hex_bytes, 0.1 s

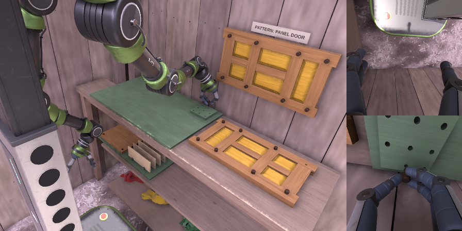R 230 654 1162, 18 96 23, -88 5 48, 5, tips 0 -11 145, 12 11 146, -12 11 147. L -443 956 922, -12 98 -13, -68 -17 -72, 126, tips 0 75 145, 12 -74 147, -12 -74 147. Base. Camera 1574, 3 54 84, 100 -5 0

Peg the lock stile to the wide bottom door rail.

81E8167AF7FD825800FFF800800800800800800800800800800800800800800800000800800800800800800800800800800800800
